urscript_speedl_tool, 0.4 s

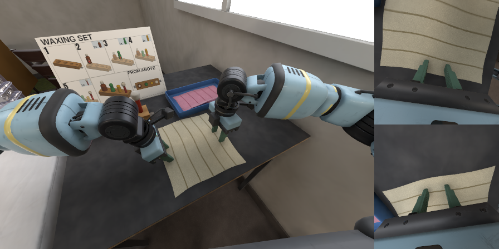R 117 386 301, 0 100 0, 40 0 -92, 40. L -67 383 220, 35 93 15, 40 -1 -92, 40. Base. Camera 400, 0 74 67, 100 0 0

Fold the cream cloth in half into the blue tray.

speedl(in_tool([0.000, 0.000, -0.002, -0.02, -0.01, 0.00]), a=5) # right
rq_move(184) # right
speedl(in_tool([0.001, -0.001, 0.009, 0.00, 0.00, 0.00]), a=5) # left
rq_move(185) # left
set_base([0.000, 0.000, 0.000])
